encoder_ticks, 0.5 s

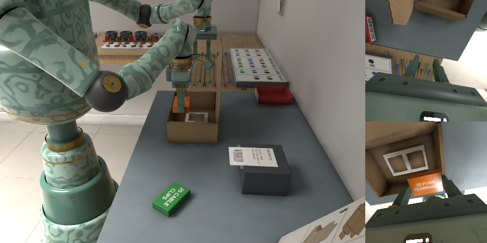R joints 49 4 -59 88 94 -138 114, 418 4 118, 0 -1 -100, 3 -100 1, 73. L joints 45 42 -36 98 111 -140 -2, 466 305 173, 0 0 -100, -100 -1 0, 36. Torso joints 438. Base. Camera 506 -801 518, -9 86 -50, 100 10 -2
2604,2091,1374,3047,3119,481,3346,73,2562,2522,1642,3158,3312,450,2024,36,438,0,0,2048

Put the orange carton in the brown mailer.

2678,1875,1378,2721,2954,648,3193,69,2562,2523,1642,3158,3314,450,2025,36,438,0,0,2048
